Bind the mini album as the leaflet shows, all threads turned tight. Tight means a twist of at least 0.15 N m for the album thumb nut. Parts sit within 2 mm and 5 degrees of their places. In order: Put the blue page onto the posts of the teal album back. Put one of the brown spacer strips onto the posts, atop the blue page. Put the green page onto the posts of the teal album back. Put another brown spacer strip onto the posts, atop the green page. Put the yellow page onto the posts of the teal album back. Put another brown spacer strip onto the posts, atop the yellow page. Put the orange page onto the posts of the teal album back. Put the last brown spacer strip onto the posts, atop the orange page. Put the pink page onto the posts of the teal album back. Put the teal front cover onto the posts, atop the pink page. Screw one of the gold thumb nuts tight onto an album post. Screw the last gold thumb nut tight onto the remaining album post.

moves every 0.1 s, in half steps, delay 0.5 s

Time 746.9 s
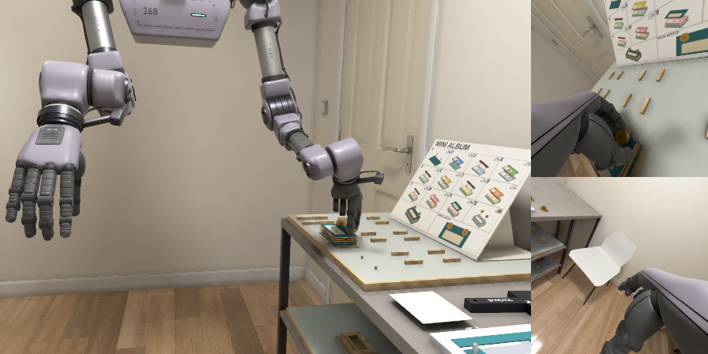C509 R425540396500600500523500403096t515488623i526605624m505606625r484606622l460602603e406491499 L555572513500600499479499402031t514476625i523430626m505430625r489460566l473462559e508499554

L496502499t500494500i499508500m500507501
Lt500494500i499506500m500510501
Lt500495500i500501500m500505500
L498500499m500502499
L498500499500508500500t501494498i500506499m500503498
L498502499500548500500t501490496i499509497m500506497r500500497l500500497
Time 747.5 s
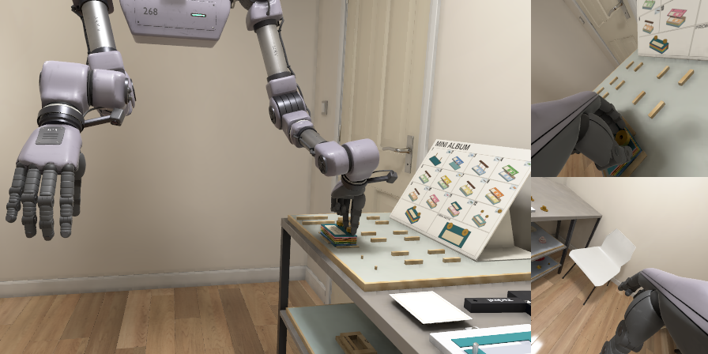C509 R425540396500600500523500403096t515488623i526605624m505606625r484606622l460602603e406491499 L555572513500600500500500400026t515473625i522432626m505432625r489460566l473462559e512498551

L498502499500594500500t501490496i499510497m500507497
L498502499500618500500t500489497r500500497
L498500499498624499500t500488497r500500497l500500498
L498500499498622499500t501486496i499510498m500507498l500500498
L497500497498624499500t501485495i499510497m500507497r500500497l500500498
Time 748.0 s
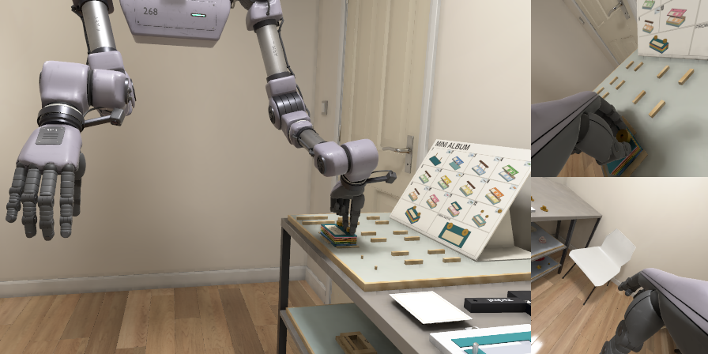C509 R425540396500600500523500403096t515488623i526605624m505606625r484606622l460602603e406491499 L555572513500600500495500400018t515469625i522435626m505437626r489460566l473462559e509499553

L498500499497622500500r500499497l500499498
L498500499497624500500m500508497l500499498
L498500499497622500500t502486496r500499497l500499498
L497500497497620500500
L496500499497612500500
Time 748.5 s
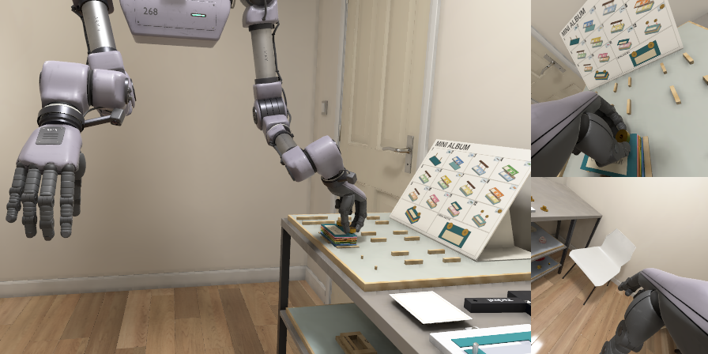C509 R425540396500600500523500403096t515488623i526605624m505606625r484606622l460602603e406491499 L554572513499600501411500454016t515468624i522436626m505438625r489460561l473462555e498499575

L496500499499602502500r500499499l500499499
L497500500497592503500
L498502499497586503500
L498502499499580502500
L497502500500578500500
